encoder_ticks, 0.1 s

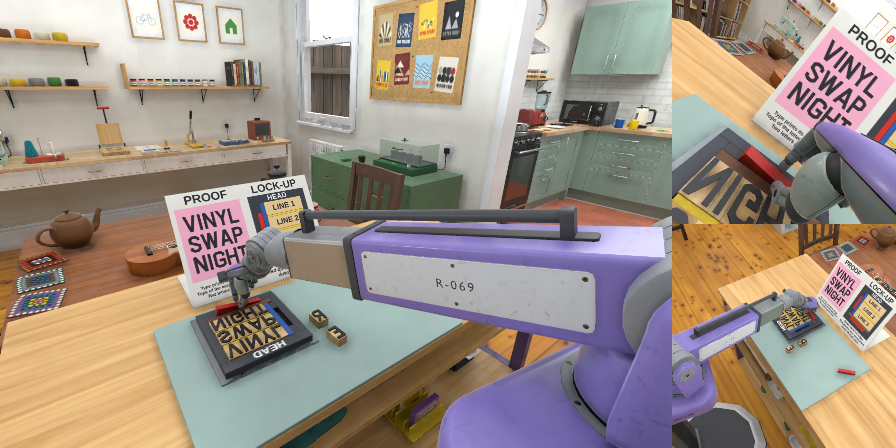R joints -24 76 124 -12 -36 23, 704 292 51, 7 7 -100, 98 17 8, 0, tips 15 38 120, 16 69 123, 7 32 70, -8 29 64, -17 31 56. Torso joints 708. Base. Camera -33 394 550, 83 -41 -38, -43 -90 1
1770,2913,124,1912,1644,2305,0,15,38,120,16,69,123,7,32,70,-8,29,64,-17,31,56,708,0,0,2048

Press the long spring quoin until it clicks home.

1770,2915,124,1913,1642,2304,4,15,31,121,16,72,123,7,32,73,-8,29,67,-17,30,60,708,0,0,2048
